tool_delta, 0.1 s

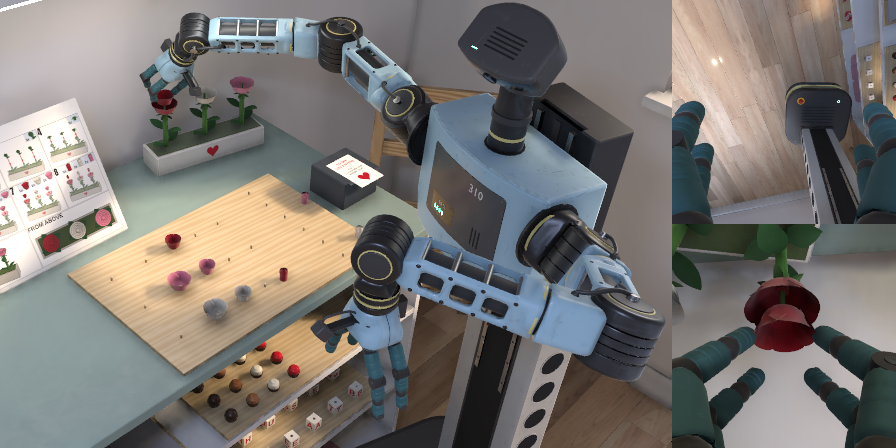R -322 1005 1790, -42 82 39, -71 -2 -70, 40, tips 18 -28 131, 19 29 131, -19 24 130, -19 -24 130. L 113 902 848, 0 100 0, -49 0 87, 112, tips 19 66 131, 19 -66 131, -19 -66 131, -19 66 131. Base. Camera 2012, 5 61 79, 100 -8 0

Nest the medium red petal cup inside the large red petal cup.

R502500502500500500485t500502500i500496499m500500500r500500500 L500500500500500500500 B500500500
